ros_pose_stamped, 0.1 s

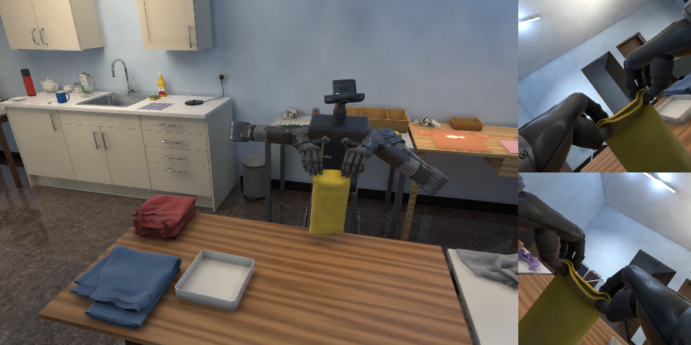R 562 -50 306, 66 27 -70, 65 26 71, 0, tips 18 38 124, 23 54 126, 4 51 124, -12 47 122, -27 49 110. L 562 50 305, 66 -27 -70, -65 26 -71, 0, tips 16 -41 123, 21 -57 125, 4 -56 125, -12 -51 122, -28 -53 109. Base. Camera 1727 37 843, -88 -23 -42, -25 97 -2
right_pose: {position: {x: 0.5623, y: -0.0500, z: 0.3059}, orientation: {x: 0.515, y: 0.766, z: 0.321, w: 0.212}}
right_gripper: {position: 0.0000}
right_thumb: {thumb_x: 0.0176, thumb_y: 0.0380, thumb_z: 0.1241}
right_index: {index_x: 0.0233, index_y: 0.0537, index_z: 0.1260}
right_middle: {middle_x: 0.0044, middle_y: 0.0513, middle_z: 0.1243}
right_ring: {ring_x: -0.0120, ring_y: 0.0473, ring_z: 0.1218}
right_little: {little_x: -0.0271, little_y: 0.0489, little_z: 0.1095}
left_pose: {position: {x: 0.5617, y: 0.0503, z: 0.3054}, orientation: {x: -0.516, y: 0.765, z: -0.321, w: 0.214}}
left_gripper: {position: 0.0004}
left_thumb: {thumb_x: 0.0160, thumb_y: -0.0410, thumb_z: 0.1230}
left_index: {index_x: 0.0207, index_y: -0.0568, index_z: 0.1255}
left_middle: {middle_x: 0.0041, middle_y: -0.0559, middle_z: 0.1248}
left_ring: {ring_x: -0.0123, ring_y: -0.0506, ring_z: 0.1219}
left_little: {little_x: -0.0281, little_y: -0.0531, little_z: 0.1089}
base: {forward: 0.0000, left: 0.0000, turn_left: 0.000}

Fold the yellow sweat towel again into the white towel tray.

right_pose: {position: {x: 0.5615, y: -0.0491, z: 0.3065}, orientation: {x: 0.515, y: 0.766, z: 0.320, w: 0.212}}
right_thumb: {thumb_x: 0.0179, thumb_y: 0.0622, thumb_z: 0.1137}
right_index: {index_x: 0.0199, index_y: 0.0379, index_z: 0.1190}
right_middle: {middle_x: 0.0047, middle_y: 0.0463, middle_z: 0.1216}
right_ring: {ring_x: -0.0121, ring_y: 0.0472, ring_z: 0.1218}
right_little: {little_x: -0.0270, little_y: 0.0489, little_z: 0.1095}
left_pose: {position: {x: 0.5609, y: 0.0516, z: 0.3060}, orientation: {x: -0.516, y: 0.765, z: -0.321, w: 0.214}}
left_gripper: {position: 0.0000}
left_thumb: {thumb_x: 0.0180, thumb_y: -0.0619, thumb_z: 0.1137}
left_index: {index_x: 0.0199, index_y: -0.0419, index_z: 0.1195}
left_middle: {middle_x: 0.0044, middle_y: -0.0506, middle_z: 0.1224}
left_little: {little_x: -0.0280, little_y: -0.0531, little_z: 0.1089}
base: {forward: 0.0258, left: -0.0431, turn_left: -0.004}
